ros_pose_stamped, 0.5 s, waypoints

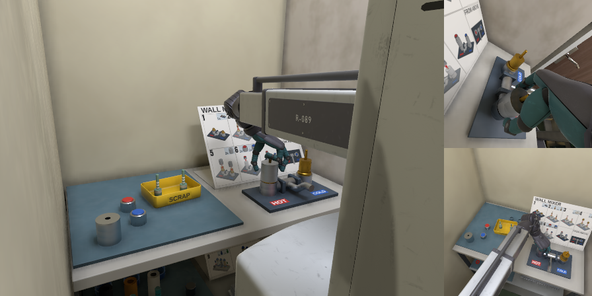R 641 -166 102, -1 1 -100, -27 -96 -1, 68, tips 16 6 122, 23 90 123, 7 89 123, -8 30 72, -18 31 64. Base. Camera -147 353 433, 88 -39 -28, -40 -92 2
pose: {position: {x: 0.6411, y: -0.1658, z: 0.1022}, orientation: {x: -0.990, y: 0.138, z: 0.003, w: 0.006}}
gripper: {position: 0.0679}
thumb: {thumb_x: 0.0158, thumb_y: 0.0063, thumb_z: 0.1220}
index: {index_x: 0.0235, index_y: 0.0896, index_z: 0.1228}
middle: {middle_x: 0.0066, middle_y: 0.0888, middle_z: 0.1233}
ring: {ring_x: -0.0084, ring_y: 0.0300, ring_z: 0.0720}
little: {little_x: -0.0175, little_y: 0.0313, little_z: 0.0642}
base: {forward: 0.0000, left: 0.0000, turn_left: 0.000}

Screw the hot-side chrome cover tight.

pose: {position: {x: 0.6398, y: -0.1637, z: 0.1024}, orientation: {x: -0.938, y: -0.348, z: 0.000, w: 0.003}}
gripper: {position: 0.0683}
thumb: {thumb_x: 0.0159, thumb_y: 0.0061, thumb_z: 0.1220}
index: {index_x: 0.0237, index_y: 0.0889, index_z: 0.1230}
ring: {ring_x: -0.0083, ring_y: 0.0316, ring_z: 0.0765}
little: {little_x: -0.0177, little_y: 0.0314, little_z: 0.0674}
